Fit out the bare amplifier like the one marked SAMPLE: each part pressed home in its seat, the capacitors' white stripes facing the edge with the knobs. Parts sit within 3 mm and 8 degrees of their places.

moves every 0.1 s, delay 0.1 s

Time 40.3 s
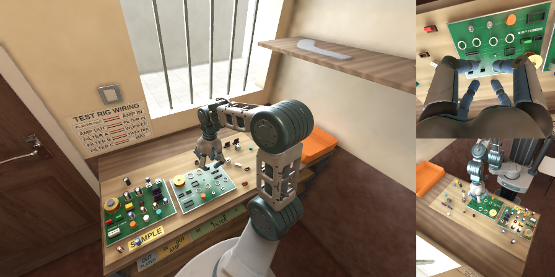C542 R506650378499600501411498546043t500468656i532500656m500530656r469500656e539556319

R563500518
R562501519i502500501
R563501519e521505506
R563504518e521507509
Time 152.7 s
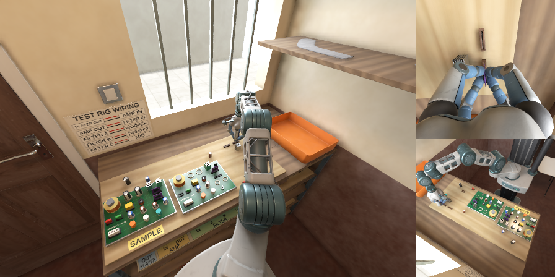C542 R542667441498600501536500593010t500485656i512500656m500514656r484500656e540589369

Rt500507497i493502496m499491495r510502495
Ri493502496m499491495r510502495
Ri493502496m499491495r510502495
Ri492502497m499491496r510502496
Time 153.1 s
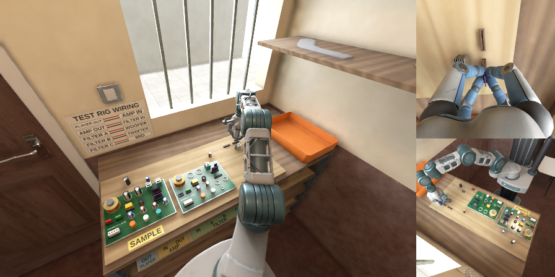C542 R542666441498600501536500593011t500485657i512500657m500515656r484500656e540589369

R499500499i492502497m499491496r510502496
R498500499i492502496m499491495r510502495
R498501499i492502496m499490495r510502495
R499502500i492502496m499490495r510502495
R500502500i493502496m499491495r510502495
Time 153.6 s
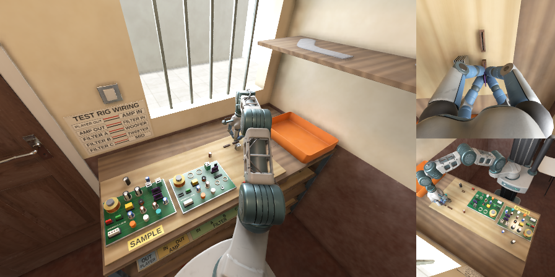C542 R541667440498600501536500593011t500485657i512500657m500515656r484500657e539589369

R500502500i493502496m499491496r510502495
R500503500t500508496i491502495m499489495r512502494
Rt500509495i489502494m499488494r513502493
R500503500t500510495i488502493m499487493r514502493
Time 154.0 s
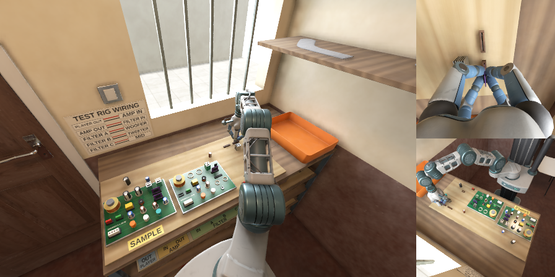C542 R541667441498600501536499593011t500485657i512500657m500514656r484500657e539589369

Ri488502493m499487493r514502493
Ri488502493m499487493r514502493
Ri488502494m499487493r514502493
Ri488502494m499487493r514502493
R501502500i488502494m499487493r514502493
R501499500i488502493m499487493r514502493
R500498500i488502493m499487493r514502493
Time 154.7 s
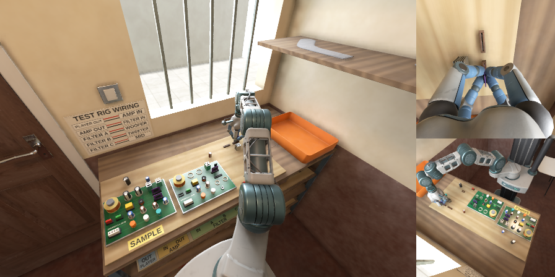C542 R541667441498600501536500593010t500485656i512500657m500514656r484500657e539589369

R500498500t500508496i491502495m499490495r512502494
Rt500507497i493502496m499492496r510502495
Ri493502497m499491496r510502495
Ri493502496m499491495r510502495
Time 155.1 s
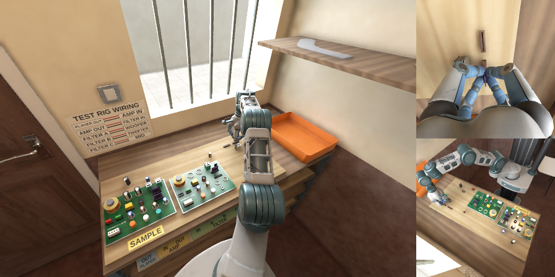C542 R541666440498600501536500593011t500485657i512500657m500515656r484500657e539589369

Ri493502496m499490495r510502495
R500500501i492502496m499490495r510502495
R500500502i493502496m499490495r510502495
R500501502i493502496m499490495r510502495
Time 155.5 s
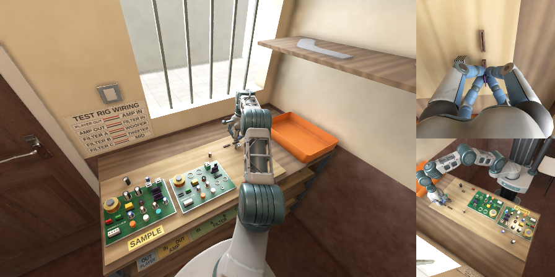C542 R541666441498600501536500593011t500485657i512500657m500515656r484500657e539589369

R500502500i493502496m499490495r510502495
R500503500i493502496m499490495r510502495
Ri493502497m499490495r510502495
R500503500i493502497m499490495r510502495
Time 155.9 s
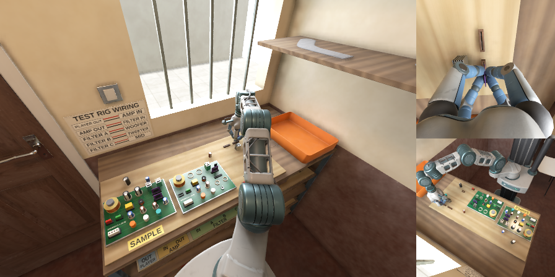C542 R541667441498600501536500593011t500485657i513500656m500515656r484500657e539590369

Rt500508496i491502495m499489494r512502494
R500503500t500509496i489502495m499488494r513502494
Rt500510495i488502494m499487493r514502493
Ri488502494m499487494r514502493
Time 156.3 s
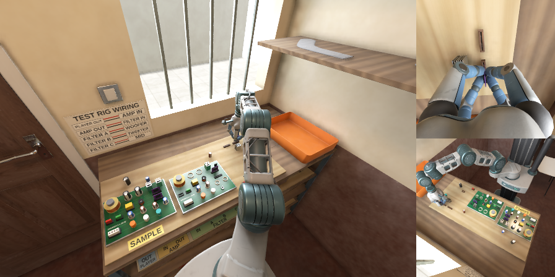C542 R541667441498600501536499593010t500485657i512500657m500514656r484500657e539590370

Ri488503494m499487494r514502493
Ri488503494m499487494r514502493
R500502500i488503494m499487493r514502493
R500499500i488503494m499487493r514502493
R500498500i488503494m499487493r514502493
Rt500508496i491502495m499489494r512502494
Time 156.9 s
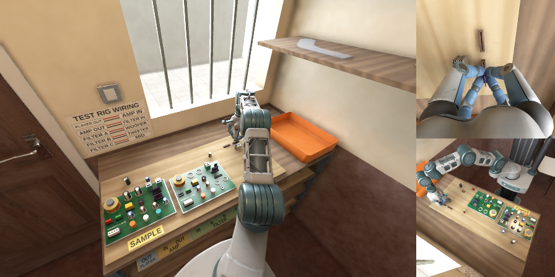C542 R541667441498600501536500593010t500485657i512500657m500514656r484500657e539589369

Rt500507497i493502496m499491495r510502495
Ri493502496m499491495r510502495
Ri493502496m499490495r510502495
Ri493502496m499490495r510502495
R501500498i493502496m499490495r510502495
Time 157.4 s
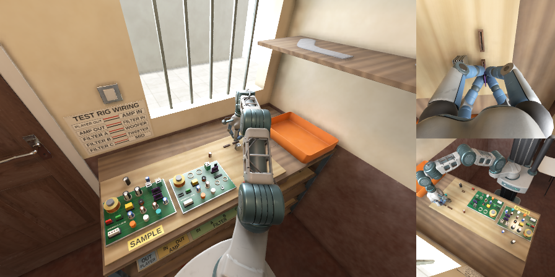C542 R541666441498600501536500593011t500485657i512500657m500515656r484500657e539589369

R502500497i493502496m499490495r510502495
Ri493502496m499490495r510502495
R500501500i493502497m499490495r510502495
R500502500i493502497m499490495r510502495
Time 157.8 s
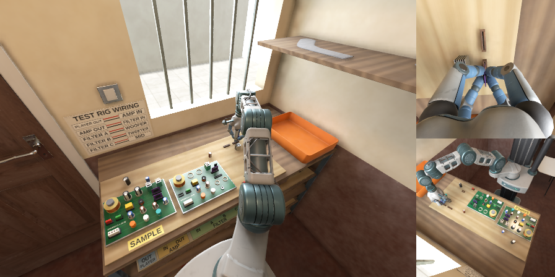C542 R541667440498600501536500593011t500485657i513500657m500515656r484500657e539589369

R500502500i493502497m499490495r510502495
R500502500i493502496m499490495r510502495
R500502500i493502496m499490495r510502495
Ri493503496m499490495r510502495
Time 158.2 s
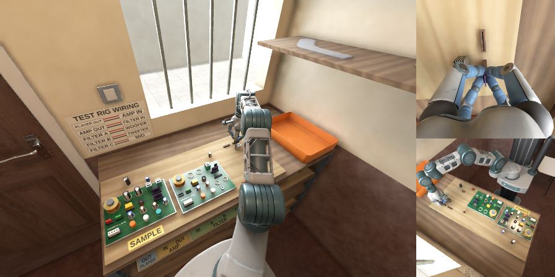C542 R541667440498600501536500593011t500485657i513500657m500515656r484500657e539589369

Ri493503496m499490495r510502495
Ri493503497m499490495r510502495
Ri493503497m499490495r510503495
Ri493503497m499490495r510503495
R500502500i493503496m499490495r510503495
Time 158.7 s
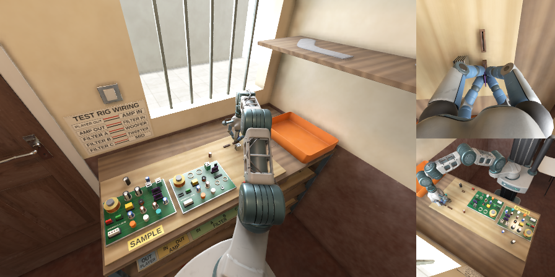C542 R542667440498600501536500593011t500485657i513500657m500515656r484500657e539589369

R500505500i493503496m499490495r510503495
R500505500i493503496m499490495r510503495
Ri493503497m499490495r510503495
Ri493503497m499490495r510503495
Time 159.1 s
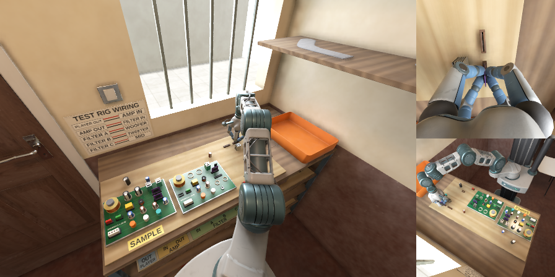C542 R541669440498600501536500593011t500485657i513500657m500515656r484500657e539589369

R501501500i493503497m499490495r510503495
Ri492503496m499489495r511503495
Rt500506497i493502497m499492496r509502496
Rt500502499i498501499m500497499r503501499
Rt500499500i501500500m500501500r499500500
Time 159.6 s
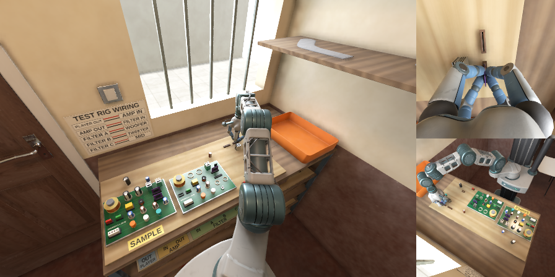C542 R541669440498600501536500593011t500485657i513500657m500515657r483500657e540589369

Rt500497500i503500500m500503500r497500500
Rt500495500i505500500m500505500r495500500
Rt500490500i513500500m500510500r491500500
Rt500493500i511500500m500510500r491500500
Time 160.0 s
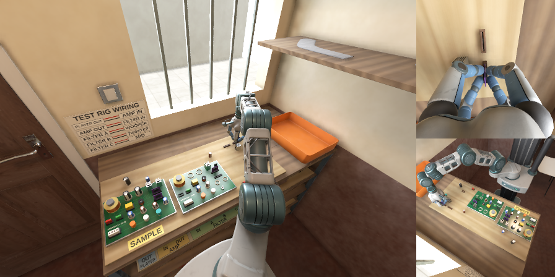C542 R542669440498600501536500593019t500480657i516500657m500518657r480500657e540589369

Ri507500500m500506500r496500500
hold
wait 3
R499500500
hold
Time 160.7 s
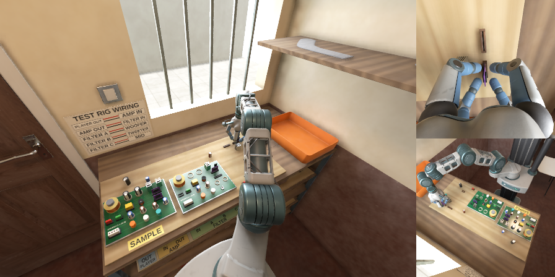C542 R542669440498600501536500593032t500475657i525500657m500526657r474500657e540589369

hold
hold
R500498500
R500497500
R500492500
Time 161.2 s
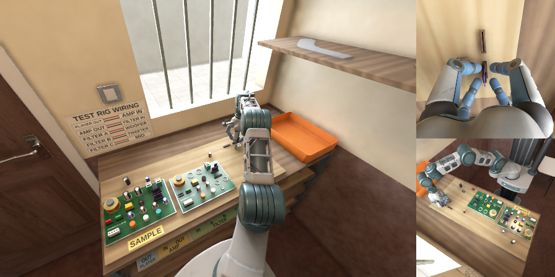C542 R541669440498600501536500593032t500475657i525500657m500526657r474500657e539589369

R500488500
R500483500
R500481500
R499487500
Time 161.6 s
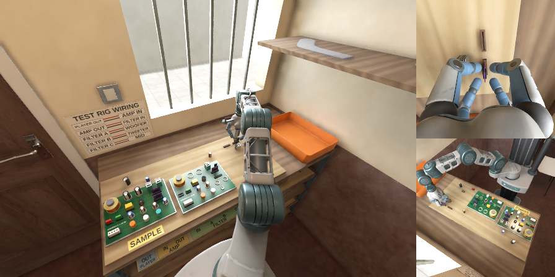C542 R541664440498600501536500593032t500475657i525500657m500526657r474500657e539588368

hold
R500500500
hold
hold
hold
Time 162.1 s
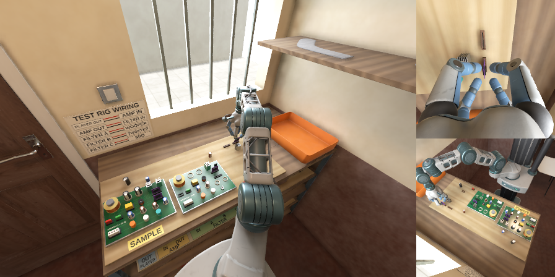C542 R541661440498600501536500593032t500475657i525500657m500526657r474500657e539587368

R501497500500496499500t500495500i505500500m500504500r496500500
R501495501499494498500
hold
hold
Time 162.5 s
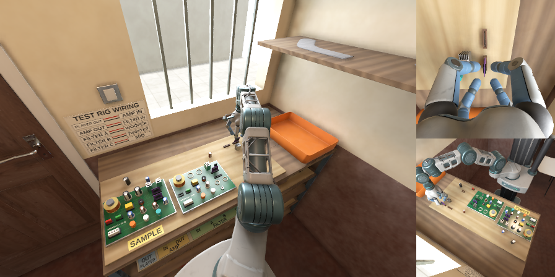C542 R542660441500600500531500595039t500471657i529500657m500529657r471500657e538587369

hold
R500499500500499500500
R500500500
hold
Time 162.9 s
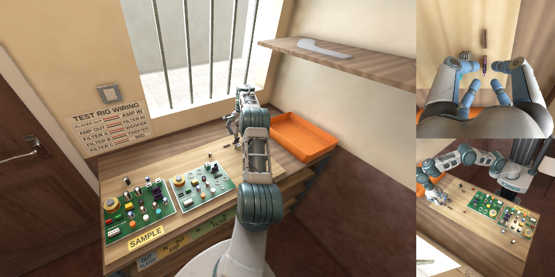C542 R542660441500600500530500595041t500470657i530500657m500530657r470500657e538588369

R501503499500501500500t500504500i496500500m500496500r504500500
R502509498
R502515498500501500500i496500500r504500500
R501518499t500504500i496500500m500496500r504500500
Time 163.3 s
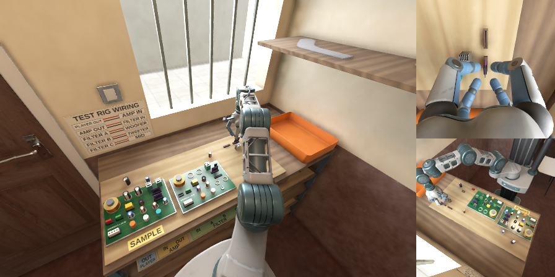C542 R542662440500600500531500595035t500473657i527500657m500527657r473500657e538588369

R500516500i496500500r504500500
R499512500t500504500i496500500m500496500r504500500
R500507500t500504500i496500500m500496500r504500500
Rt500504500i496500500r504500500
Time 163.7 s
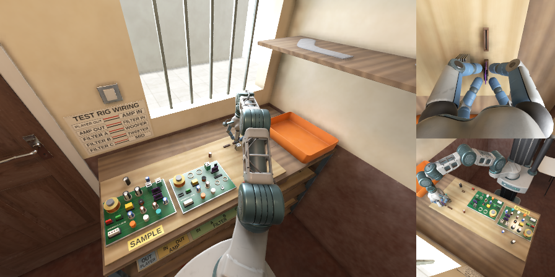C542 R542668440500600500531500595027t500477657i523500657m500523657r477500657e539589369

Rt500504500i496500500m500496500r504500500
Rt500504500i495500500m500496500r505500500
Rt500504500i495500500r505500500
Rt500504500i495500500m500496500r505500500
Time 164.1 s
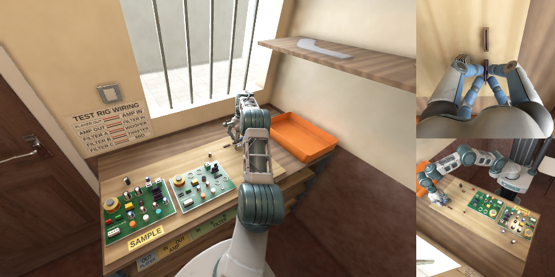C542 R542669440500600500531500595018t500482657i518500657m500519657r482500657e539589369

Rt500504500i499500500m500501500r499500500
R500499500t500502499i494500497m500495498r506500497
R500493500t500508496i485500492m500486493r515500492
R500483500t500513492i477500486m500477487r523500486
R500469500t500514492i477500486m500478487r523500487
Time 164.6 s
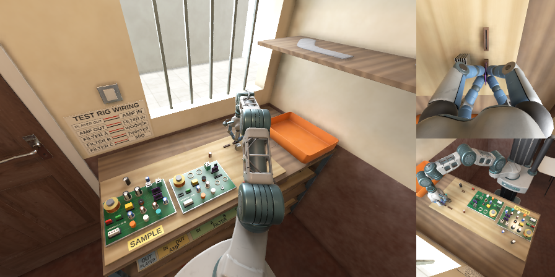C542 R542667440500600500531500595013t500485657i516500657m500517657r485500657e539589369

R500454500t500513492r521500487
R497455495e499489493
R492469485e500481485
R485484471t500512493e499469472
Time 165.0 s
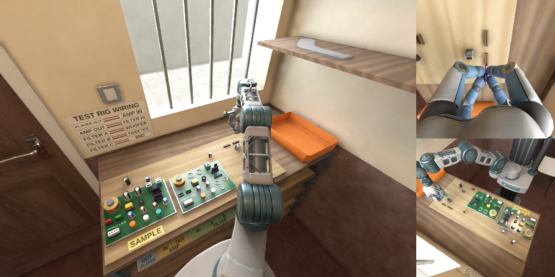C542 R541650439500600500531500595011t500486656i515500657m500516656r486500656e538585367

R477494454e498458459
R471498442e498457450
R468500435499500500500e497463448
R467502433e497470449
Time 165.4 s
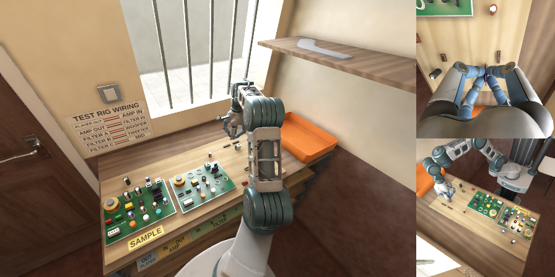C542 R531647419500600501531499595011t500486656i515500657m500516656r486500656e537569351

R466505433498499500500e498476451
R467508434
R468512435
R472512444498500500500
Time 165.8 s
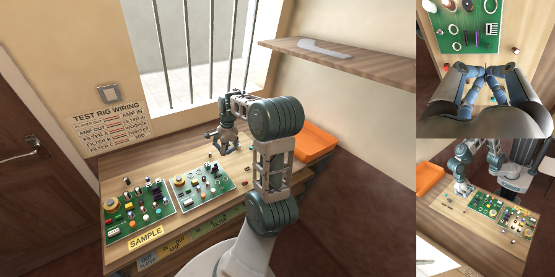C542 R515651388501600500530500595011t500486656i515500657m500516656r486500656e536557325

R479509459
R488506476
R495503490
R498501498
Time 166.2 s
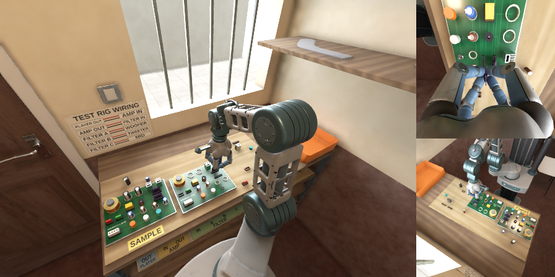C542 R510653376501600499530500595011t500486656i515500657m500516656r486500656e536555319

hold
hold
R501503499
R502507497500501500500
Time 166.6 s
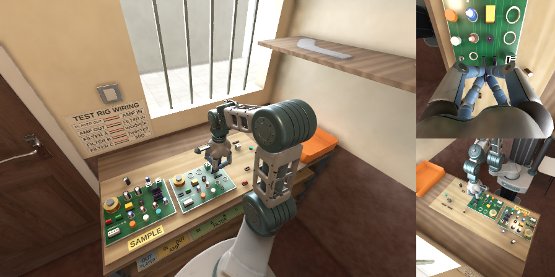C542 R509654376501600499530501595011t500486656i515500657m500516656r486500656e536555319

R502515496
R502521497500501500500
R501518498500501500500
R500511499
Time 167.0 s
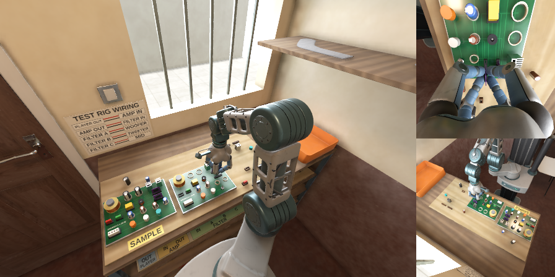C542 R510661374501600498532501595011t500486656i515500657m500516656r486500656e535555320

R500506499
R500505500
R500506501
R500506500
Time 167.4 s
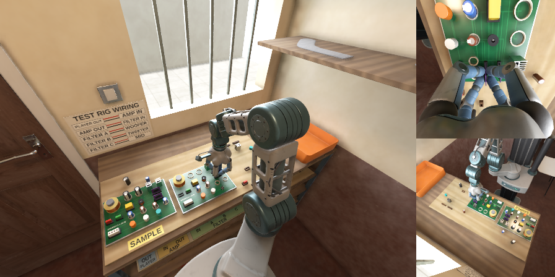C542 R510664374501600498532501595011t500486656i515500657m500516656r486500656e535556322

hold
hold
R500500500
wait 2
R500503500t500514492i474500483m501475484r524500485
